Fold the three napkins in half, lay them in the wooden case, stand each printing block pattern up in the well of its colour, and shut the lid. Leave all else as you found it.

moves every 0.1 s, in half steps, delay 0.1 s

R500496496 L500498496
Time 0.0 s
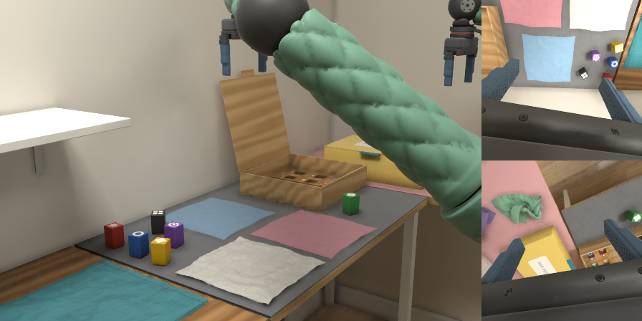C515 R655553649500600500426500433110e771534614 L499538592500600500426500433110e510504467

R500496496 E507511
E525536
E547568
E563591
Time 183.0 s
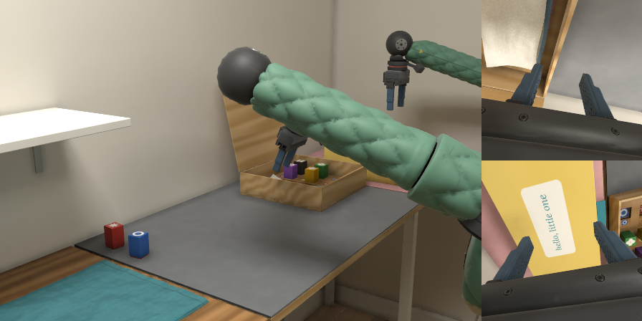C515 R631583722500600500439500421084e747571697 L525616652468592522444500417052e500532527

L432500408500498500500e469510413
L432498408501496502500e471512413
L432498408e475514411
L431500407501498502503e478516409
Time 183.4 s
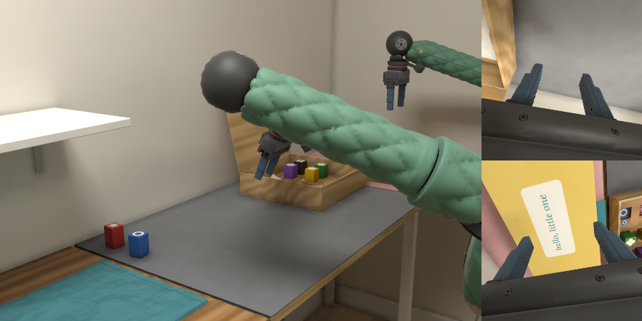C515 R631583722500600500439500421084e747571697 L510617633467592522446500416052e493533506

L431500407501498502500e482520411
L432498408e485520408
L431498410498496501500e488522409
L432500408500496503500e492522410
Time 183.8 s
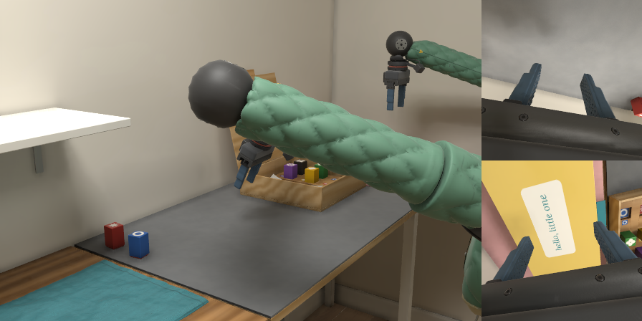C515 R631583722500600500439500421084e747571697 L496617614466591522447501415055e489536484

L433502410e495524411
L436500413501498502500e500524417
L437500415e502526420
L440500418500498500500e503530425
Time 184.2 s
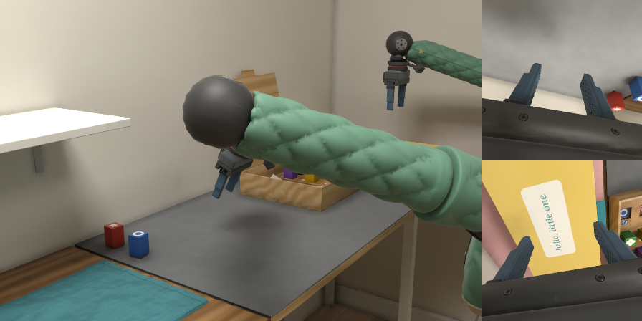C515 R631583722500600500439500421084e747571697 L481618596464591522449500414055e489540463

L439500421500496500500e505528428
L443502425e507526437
L446502426e509524440
L449502431501498502500
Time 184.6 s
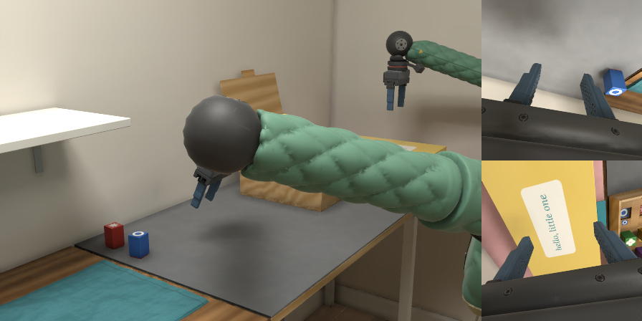C515 R631583722500600500439500421084e747571697 L468619578464591521450500413055e491547441

L446504436501496502500
L438510442
L430516448e505520474
L425520454500498500500e502518483
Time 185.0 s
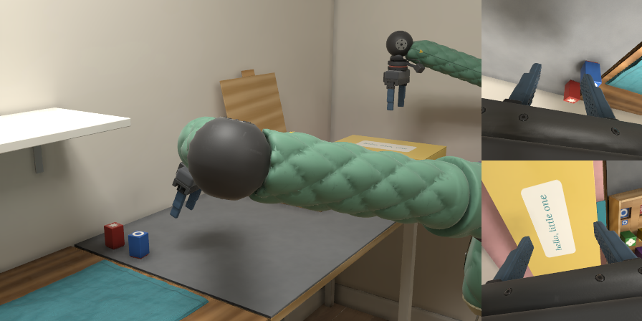C515 R631583722500600500439500421084e747571697 L457620567463591521451501413055e493552432

L426518463500496500500
L427520468
L442518477
L457514483
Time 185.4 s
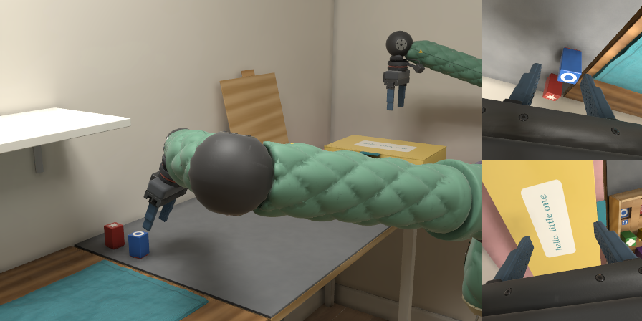C515 R631583722500600500439500421084e747571697 L441625560463591520453501412055e494556428

L477504490
hold
hold
L502498499
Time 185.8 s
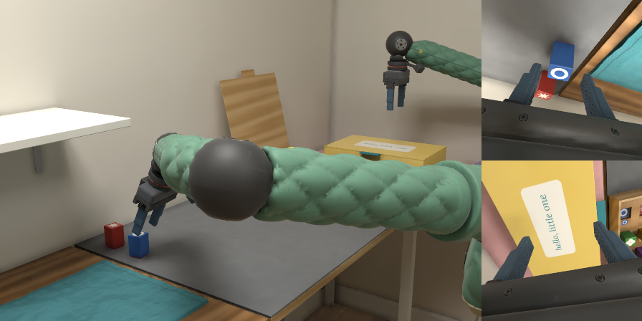C515 R631583722500600500439500421084e747571697 L437627558463591520453501412055e493557427

hold
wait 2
L500500500
hold
hold
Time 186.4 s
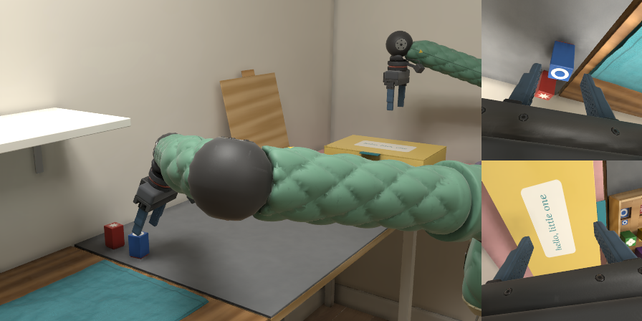C515 R631583722500600500439500421084e747571697 L437627559463591520453500412055e493557427

hold
L492506503
L483514508
L480522510
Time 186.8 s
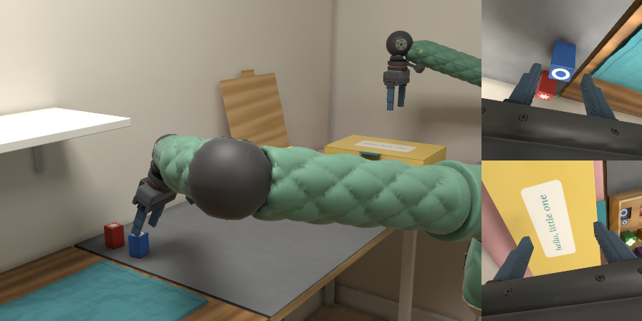C515 R631583722500600500439500421084e747571697 L435629560463591520453500412055e492558429

L482520509
L488518504
R502496496 L493516500e491500522
L496514498
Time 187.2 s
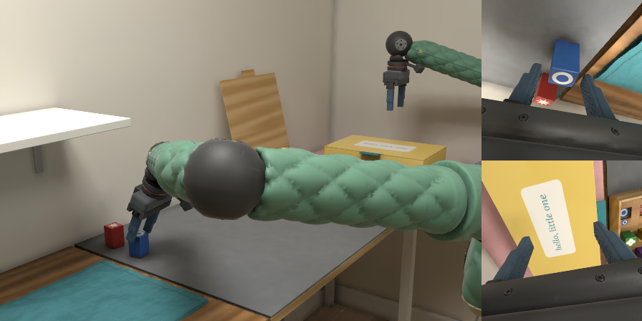C515 R631583722500600500439500421084e747571697 L432633561463591520453500412055e491558432

L499512498
L499510498
L499506498
hold
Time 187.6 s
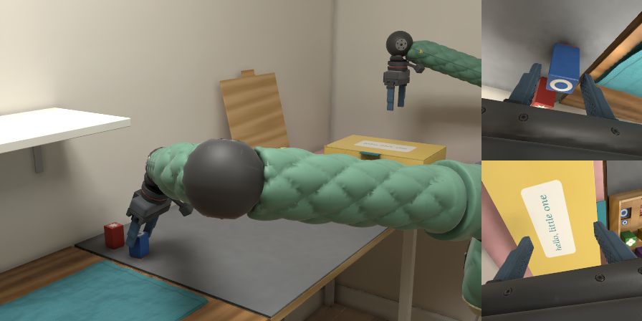C515 R631583722500600500439500421084e747571697 L432636562463591520453500412055e491559432

L502500499
hold
hold
L500498497500500500472
hold
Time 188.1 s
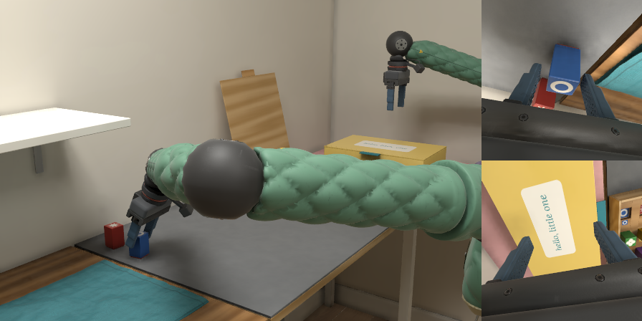C515 R631583722500600500439500421084e747571697 L432636562463591520453500412055e491559433

hold
hold
hold
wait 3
L502488496
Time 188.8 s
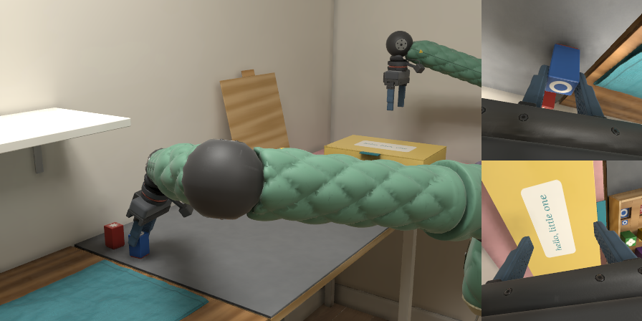C515 R631583722500600500439500421084e747571697 L432636562463591520453500412035e491559433

L506478495
L511470491
L516468491
L526466498
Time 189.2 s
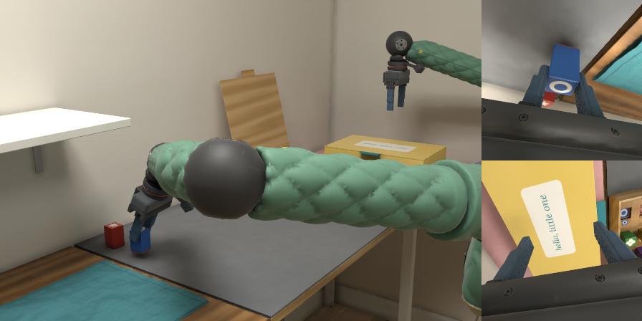C515 R631583722500600500439500421084e747571697 L434631561463591520453500412035e492558430

L541464511
L559462528500502500500e497476525
L574462541e496468534
L582466548500502500500
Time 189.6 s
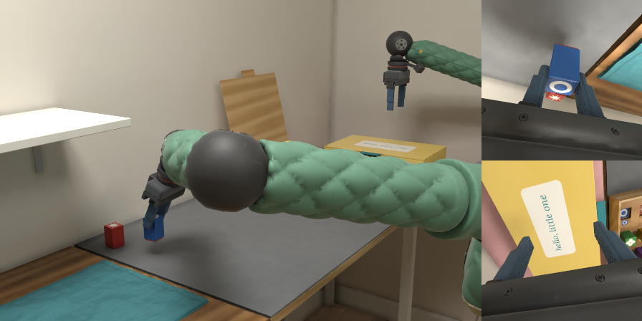C515 R631583722500600500439500421084e747571697 L443625565463591520452500412035e492555431

L583470552500504500500
L577476552
L575482551500504500500e489472559
L574484554e490470563
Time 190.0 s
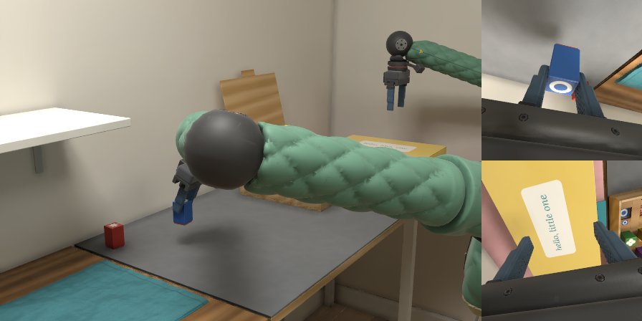C515 R631583722500600500439500421084e747571697 L460620576463591521451500413035e491550438

L574482557500502500500e490472569
L577484562500504500500e490474576
L579484563e491474577
L580486565502504499500e494474585
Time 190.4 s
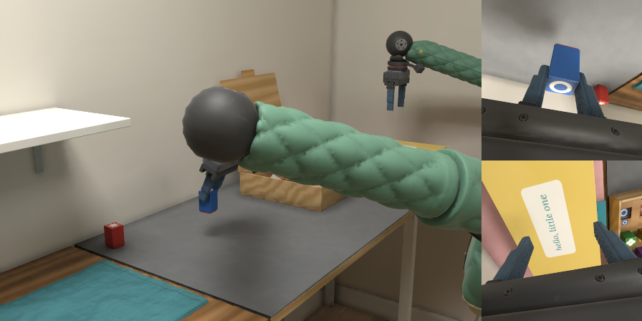C515 R631583722500600500439500421084e747571697 L476617589463590521448499414035e490543451

L578486566e496474586
L580486568e498476592
L581486569500504500500e500478598
L578488569e504480598
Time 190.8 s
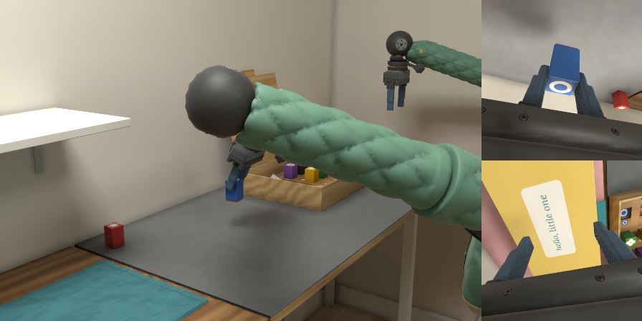C515 R631583722500600500439500421084e747571697 L494614605464591522447500415035e489535472

L579488570e507480601
L579492570502504499500e509484601
L578490572e514482600
L575492571
